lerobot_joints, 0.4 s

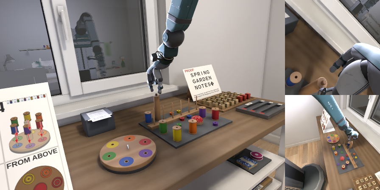R joints -4 75 75 -7 0, 716 65 150, -1 0 -100, 100 7 -1, 26, tips 15 18 124, 15 75 126, 6 43 74. Torso joints 863. Base. Camera 97 427 323, 87 -42 -26, -45 -89 -9
{"j1.pos": -4.3, "j2.pos": 75.1, "j3.pos": 75.1, "j4.pos": -6.8, "j5.pos": 0.2, "grip.pos": 27, "thumb_x.pos": 15.1, "thumb_y.pos": 18.3, "thumb_z.pos": 124.1, "index_x.pos": 15.1, "index_y.pos": 74.7, "index_z.pos": 125.6, "middle_x.pos": 6.3, "middle_y.pos": 43.3, "middle_z.pos": 74.3, "t1.pos": 863.3, "forward.pos": 0.0, "left.pos": 0.0, "turn_left.pos": 0.0}

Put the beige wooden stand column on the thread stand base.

{"j1.pos": -4.2, "j2.pos": 76.5, "j3.pos": 73.9, "j4.pos": -7.2, "j5.pos": 0.0, "grip.pos": 27, "thumb_x.pos": 15.3, "thumb_y.pos": 17.8, "thumb_z.pos": 124.1, "index_x.pos": 14.9, "index_y.pos": 74.9, "index_z.pos": 125.6, "middle_x.pos": 6.3, "middle_y.pos": 43.3, "middle_z.pos": 74.8, "t1.pos": 863.2, "forward.pos": 0.0, "left.pos": 0.0, "turn_left.pos": 0.0}
